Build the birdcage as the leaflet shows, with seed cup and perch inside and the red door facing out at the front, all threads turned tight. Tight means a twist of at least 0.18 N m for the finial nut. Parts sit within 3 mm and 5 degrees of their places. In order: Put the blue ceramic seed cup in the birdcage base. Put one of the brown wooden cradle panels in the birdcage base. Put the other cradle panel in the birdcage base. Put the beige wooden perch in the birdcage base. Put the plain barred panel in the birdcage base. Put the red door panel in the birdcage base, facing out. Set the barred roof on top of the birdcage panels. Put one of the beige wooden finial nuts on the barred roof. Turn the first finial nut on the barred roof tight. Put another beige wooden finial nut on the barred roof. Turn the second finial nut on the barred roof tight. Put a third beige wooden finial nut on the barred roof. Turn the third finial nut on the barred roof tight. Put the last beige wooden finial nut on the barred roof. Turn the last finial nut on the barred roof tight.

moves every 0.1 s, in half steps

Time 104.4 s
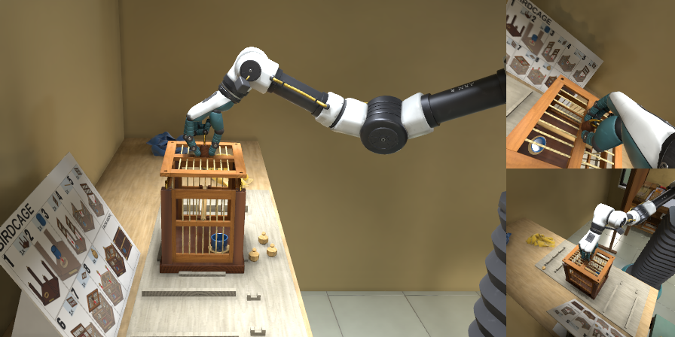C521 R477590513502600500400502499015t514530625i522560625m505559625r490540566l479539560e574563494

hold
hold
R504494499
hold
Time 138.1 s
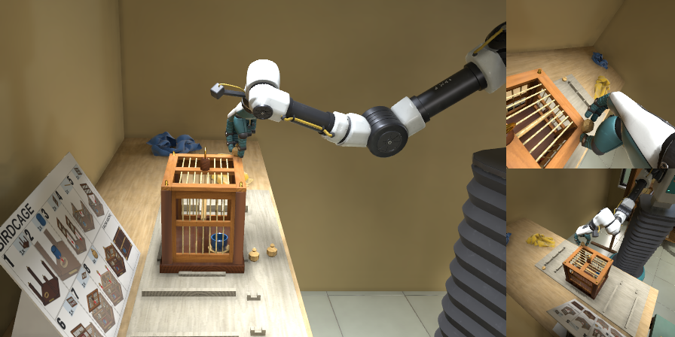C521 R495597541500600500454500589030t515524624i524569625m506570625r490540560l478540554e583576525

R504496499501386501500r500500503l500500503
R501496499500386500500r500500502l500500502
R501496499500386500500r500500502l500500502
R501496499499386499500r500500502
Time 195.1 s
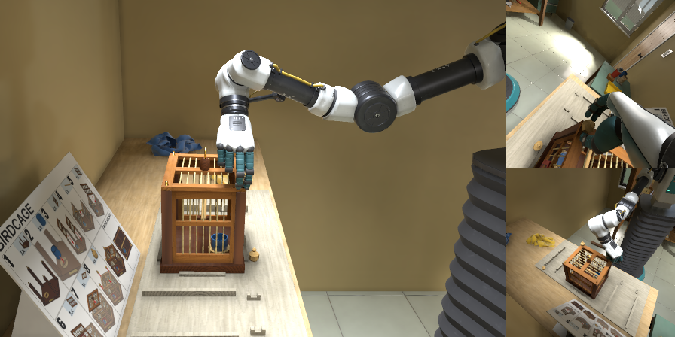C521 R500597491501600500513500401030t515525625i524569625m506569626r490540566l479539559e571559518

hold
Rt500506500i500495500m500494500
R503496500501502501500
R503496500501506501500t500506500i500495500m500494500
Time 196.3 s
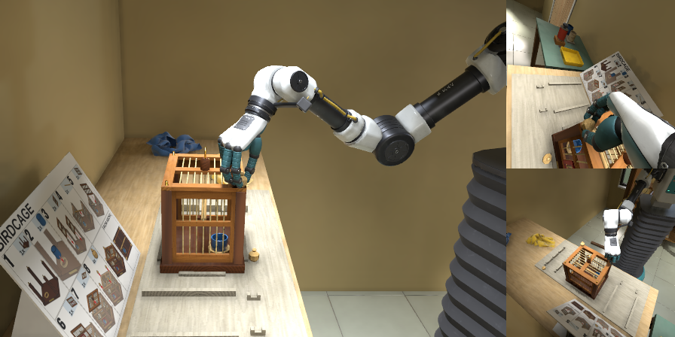C521 R500597491500600500427500432016t514532624i525563625m505562624r490540561l479540555e586580523

R501496496500610500500t504521493i497490497m500491497l500500498
R503496497500608500500t504520493m500492497r500501497l500501498
R501496499500610500500t504518494i498491497m500492497l500501498
R501496499501610499500t503516495m500493498
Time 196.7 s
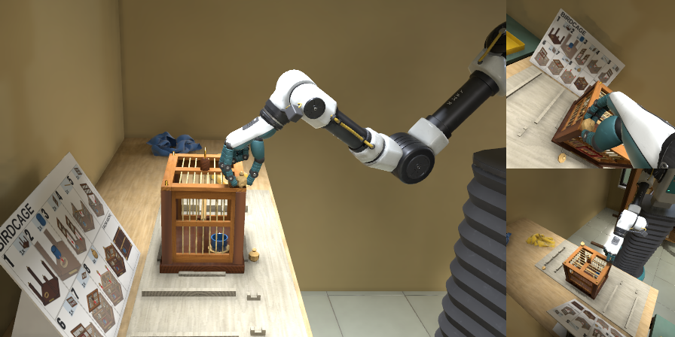C521 R500597491499600498400499502016t515531624i524564625m505562625r490541557l479541552e593586509

R501496499501610499500i499492497m501494498r499501499l500501499
R501496499503610500500t502515495i499492498m501495498l500501499
R501496499503610500500i499493498
R501496499501610499500r500501499
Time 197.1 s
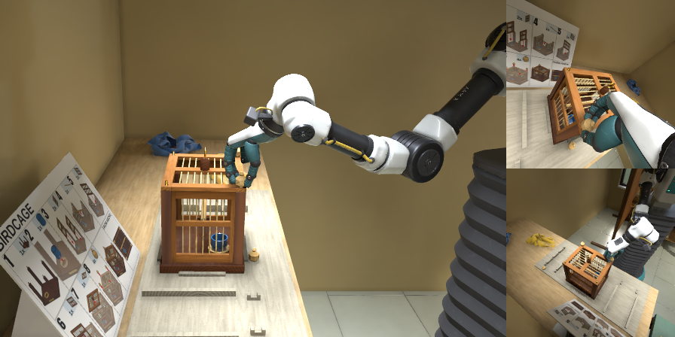C521 R500597491499600499429500570017t515531624i524563625m506562625r490542557l478542551e591580494

R501496499501608499500
R501494499501598499500t503517495i498492498m500494498r500501499
R503494500501584499500t503518494
R503496500499572499500i498492497m500493497
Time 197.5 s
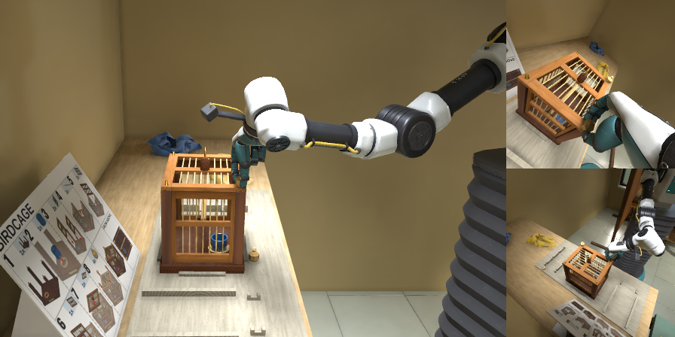C521 R500597491498600500485500599017t514531624i524563625m506562625r490543556l478542551e582564487

R504494501500548497500t504518494
R504494501t505517495
R504494501501504499500t505519494
Rt505520493i499491497
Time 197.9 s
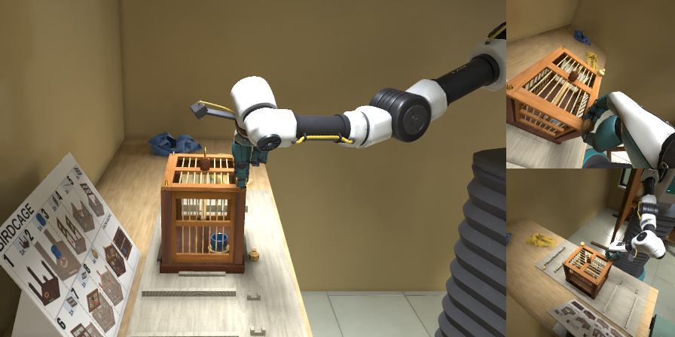C521 R500597491499600500500500600017t514531624i524563625m506562625r490543556l478542551e578556486

Rt505521493m499492497
R503494500500496500500t502512497i499495499m500496499
R503494500500486500500t500501500i499500500m500499500
R503494500501468499500t500498500i499502500m501502500
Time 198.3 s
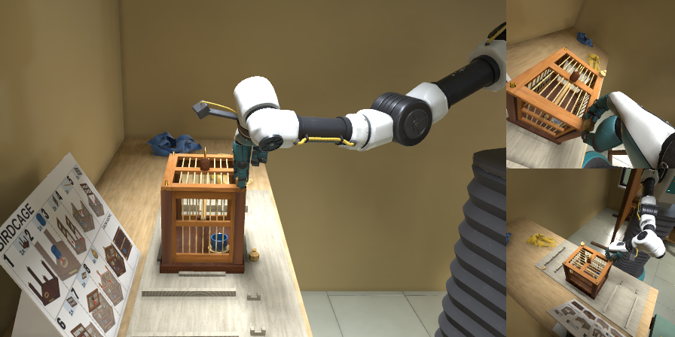C521 R500597491498600500494500600019t515529625i524564625m506562625r490543556l478542551e579558486

R503496500501442499500t500496500i500504500m500504500
R503496500501422499500t500497500i500505500m500504500
R506498500501406499500i500502500
R504496499501396499500t500499500
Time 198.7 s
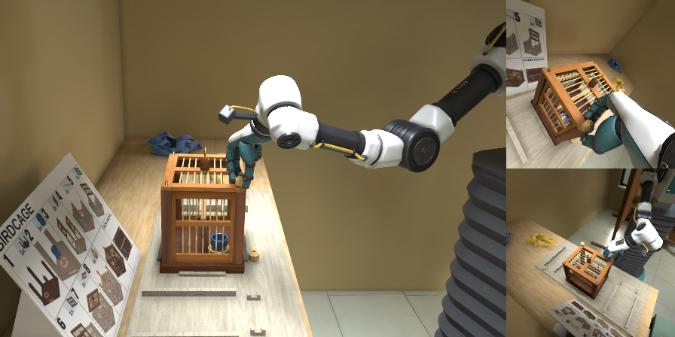C521 R499597491499600500442500581027t515526625i524568625m506567625r490543556l478542551e587573490

R504496499501388499500t500499500m500501500r500500501l500500501
R503494500500386500500i500501500m500502500r500500503l500498504
R501496501500386500500r500499504l500499503
R501496499501386501500r500498506l501498505
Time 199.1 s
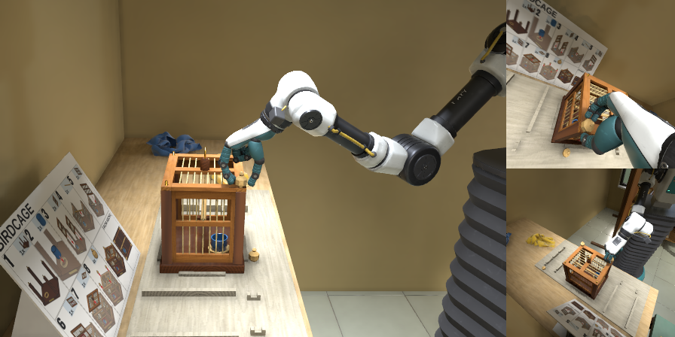C521 R500597491500600500401500515029t514525625i524568625m506569625r490542559l478541554e593584501

R501496499501384501500i500501500r500499504l500500503
R503496497500384500500r500501503l500500503
R503496500499384499500r500500502l500500502
R503496500499384499500r500500502
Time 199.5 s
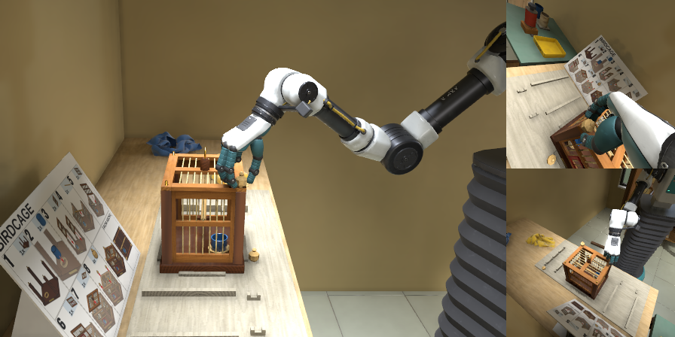C521 R499597491499600501421500439029t514525625i524569625m506569625r490541564l478540558e589583518

R503494500499386499500
R503494497500386497500r500500501l501500501
R503494497499396499500r500499501
R503494497499412499500
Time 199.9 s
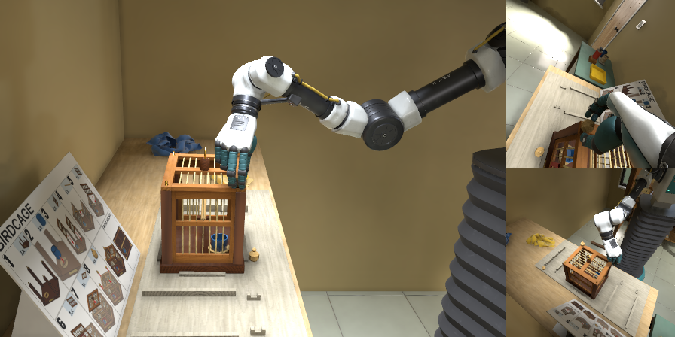C521 R499597491499600501483500401029t514525625i524569625m506569625r490541565l479540559e578571522

R503496500499424499500r500499501l500499501
R506494500500442500500
R506494500500470500500
hold
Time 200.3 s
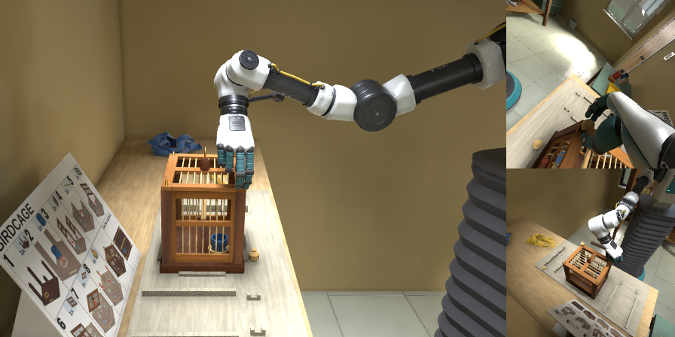C521 R499597491499600500516500401029t514525625i524569625m506569625r490540566l478539560e571558517

hold
hold
Rt501506500i500496500m500495500
R504496499500502500500
R504496499500506500500m500495500
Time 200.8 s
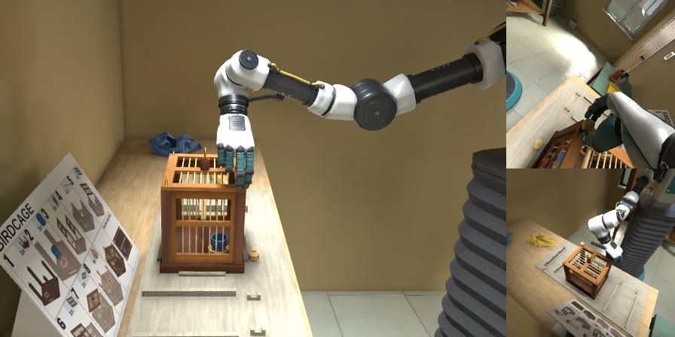C521 R499597491500600500516500401022t515529625i524566625m506565625r490540566l478539560e571558517

R504496499500512500500t500500499i500496501m500497500
R504496499500526500500t500502499i500501500m500499499
R504496499500542500500t501515495i499495498m500494497r500500499l500500498
R503496500500568500500t503528490i498489496m500489495r500500497l501500497
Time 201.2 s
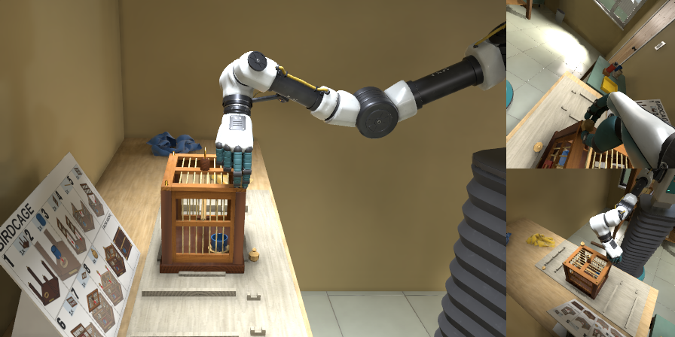C521 R499597491500600501499501400019t515530624i524565625m506563625r490540566l478539559e574564520

R504496499500588500500t505536484i498483494m499484493
R506496497499600501500r500500497l501501497
R504496496500606503500t506532486r500500497
R503496494500610500500t507529487i497484494m500487494r500500497l501501498
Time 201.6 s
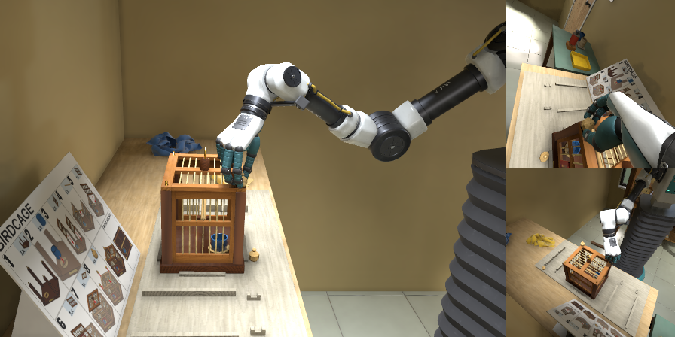C521 R499597491500600500437500422015t513533623i525564625m505561624r490540562l479540556e585579523

R503496494500610500500t506526489i497486495m501489495r500500497l500500498
R503496494500612500500t506523491i497489496m501491496r500500497l500500498
R501496496501610501500t505520493i497489497m501493497l500500498
R501496496501610501500t505518494i498490497m500493498r500501498l500501498
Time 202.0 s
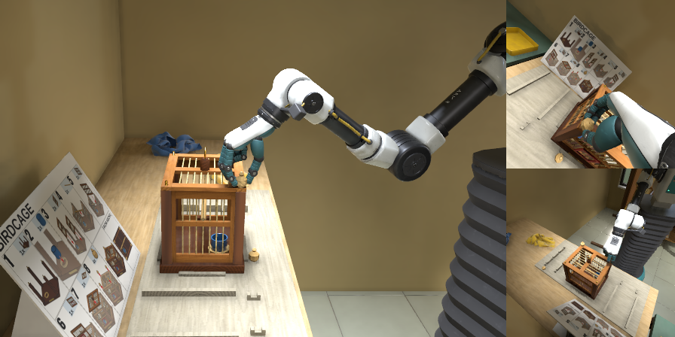C521 R500597491500600500401500488016t514532624i524564625m506561624r490540559l479540553e592585510

R501496496503610500500t505518494i498491497m500494498
R501496496501610499500t505517495l500501499
R500496497501612499500t505516495i499492498m500495498r499501499l500501499
R500496497503612500500t505517495
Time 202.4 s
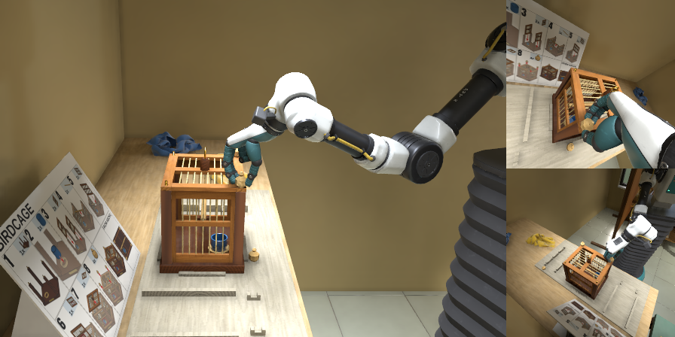C521 R500597491500600499420501561016t514531624i523564625m506561624r490541557l478541551e591580495

R500496497503610500500t504518494r500501499
R500496497503598500500
R499496499501584499500
R500496500500572500500r499502499
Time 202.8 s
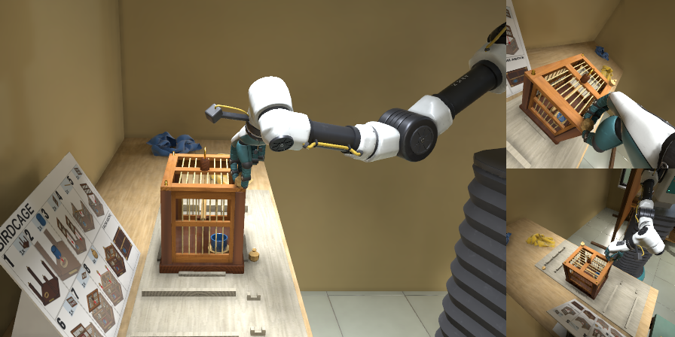C521 R500597490500600500476500597016t513531624i524564625m506562624r490542556l478542551e582564487

R501494501500554500500t506517495
hold
hold
hold
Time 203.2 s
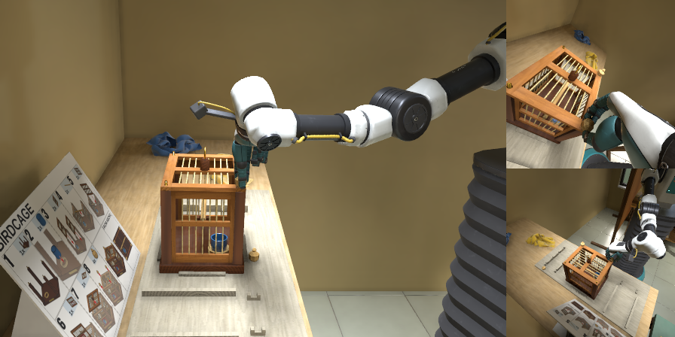C521 R500597490499600500500500600016t513531624i524563625m506562624r489543556l478542551e578555486

R501496501501490499500t505512496i499495498m500496498
R500496503501478499500t501504499i500498499m500499499
R500496503500454500500t500499500i500501500m500502500
R501494501500432500500t499497500i500504500m500504500
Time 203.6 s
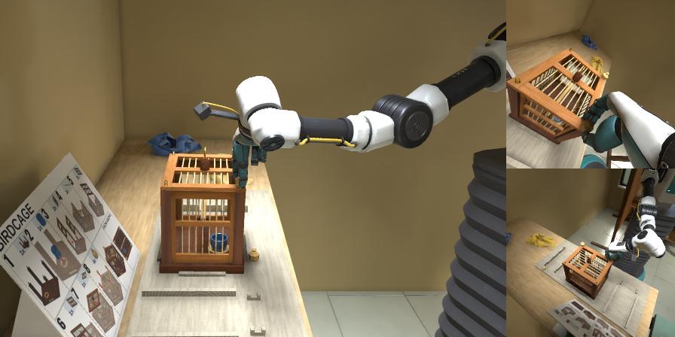C521 R499597491499600500485500599019t513529624i524564625m506563624r489543556l478542551e580561487

R503496500501414499500t500497499i500506500m500505500
R504496499501404499500i500503500
R504496499501396499500t500499500
R504496499500394500500
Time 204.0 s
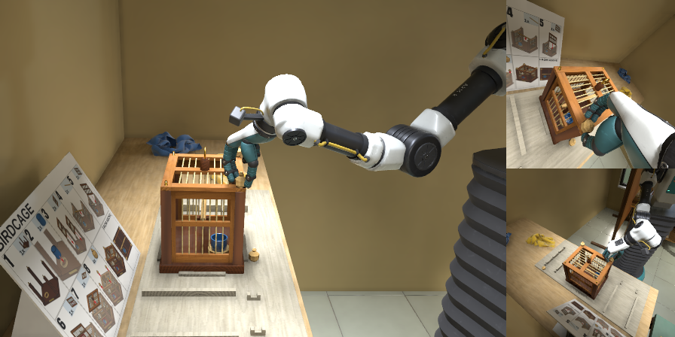C521 R499597491501600500428500570027t513526624i524568625m506567624r489543556l478542551e590577493

R503496500501392501500t501499501m500501501r500499502l500499501
R501496499501394501500i500501501r500498506l501498505
R501496499500394500500m500501501r500499504l500499504
R503496497499392499500t501500500m500501500r501497504l500499503
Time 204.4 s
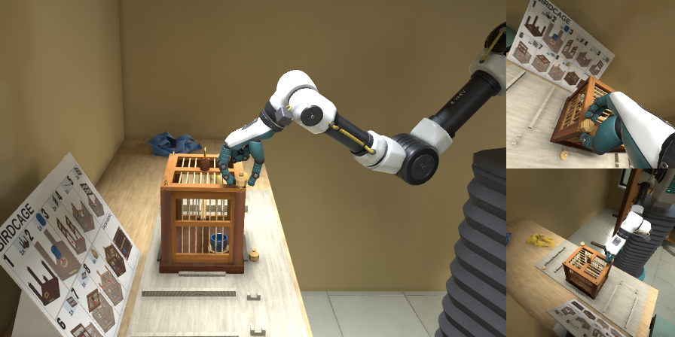C521 R499597491500600501400500503029t514525625i524569626m506568625r490541560l478540555e593585506

R504496499499392499500r501498504l501498503
R504494499499392499500
R503494497499394499500r500500502l501499502
R501494499499394499500r500500502l500500501
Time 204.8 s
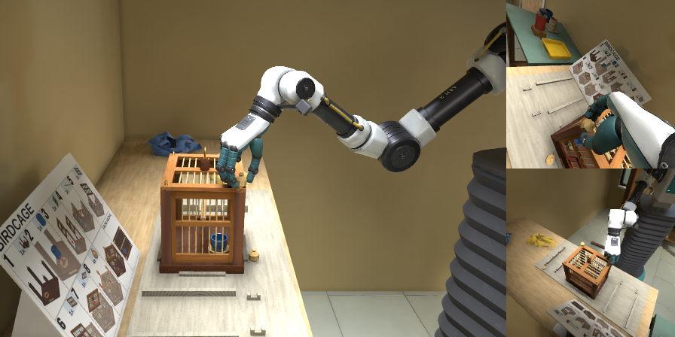C521 R499597491500600502425501434029t515525624i524569626m506569625r491539564l479538558e587581520

R503496500497412500500
R503494500497452500500r499501501l500501501
hold
R504496499499498499500r500501501l500501501
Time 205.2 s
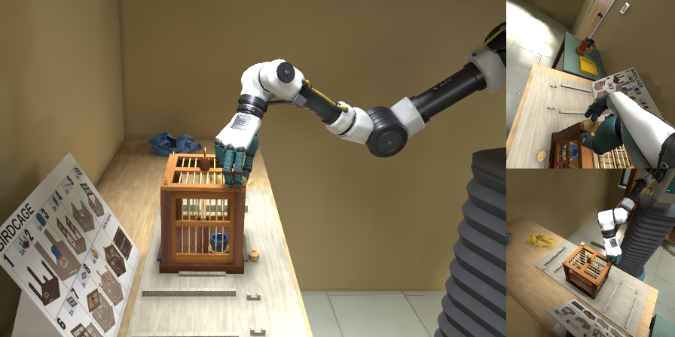C521 R499597491499600500457500410029t515525624i524569626m506569625r490540565l479539559e581575524

hold
hold
Rt500505500i500494500m500496500
Rt500512500i500488500m500488500
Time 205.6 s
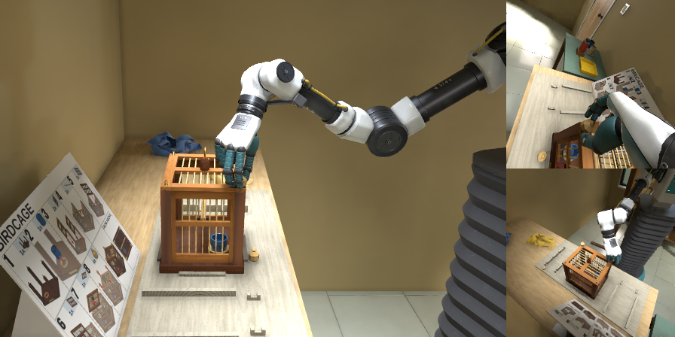C521 R499597491500600500457500410027t515526624i524568626m506568625r490541566l479539559e581575524

Ri500493500
Rt500501500m500499500
Rt501513495i498493497m499495496r500500499l500500499
Rt503527489i497486495m499489494r500500497l501500497
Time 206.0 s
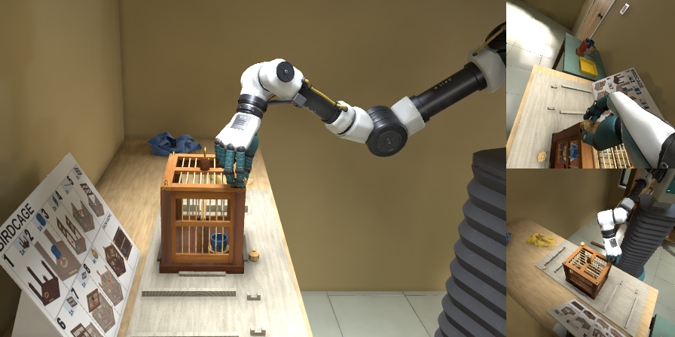C521 R499597491500600500457500410019t515529625i524562626m506564626r490541566l478539559e581575524

Rt505537482i497481492m499483491
Ri497481492r500500497l501501497
R503496497t504536483i496480492m500483492r500500497
Ri495480492l500500498
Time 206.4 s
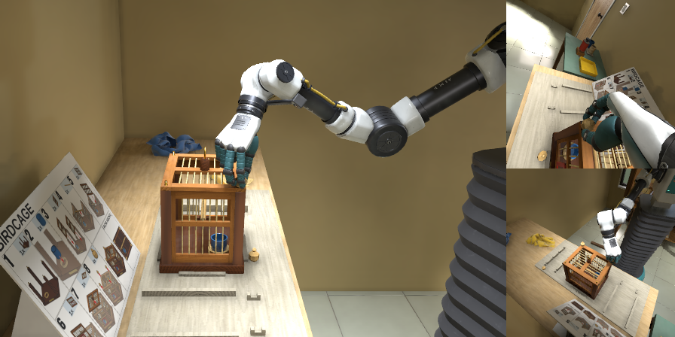C521 R499597491500600500457500410014t515532624i526561626m506562624r490541562l479540556e581575524

Rr500500497l500500498
R503498497
R503498497500502500500t506536483r499500497l500501498
R503498497500506500500
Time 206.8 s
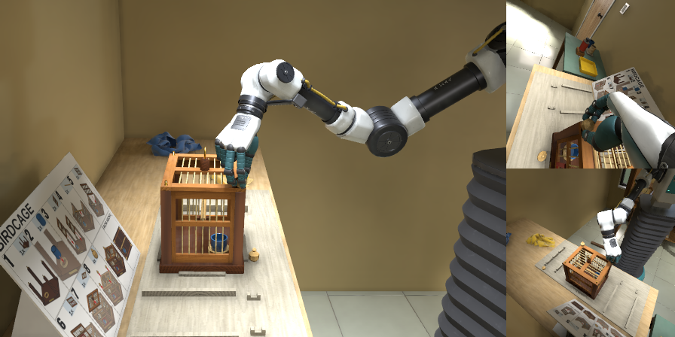C521 R499597491500600500457500410014t514532624i526560625m507562624r490540559l479540553e581575524

R503498497500512500500r500501498l500501498
R503498497500532500500
R503498497500552500500
R503498497501566501500t508536483r500501499l500501499
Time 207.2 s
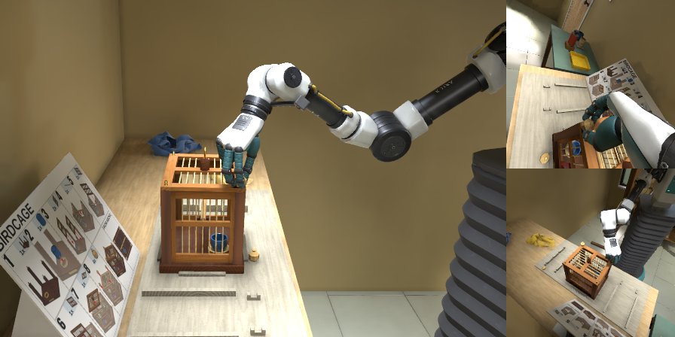C521 R499597491500600500439500421014t512532624i526559625m507562624r490541557l478541551e585579523

R503498497501568501500
R503498497500564500500
R500498497500560500500t510536482r499501499
R500498497500558500500
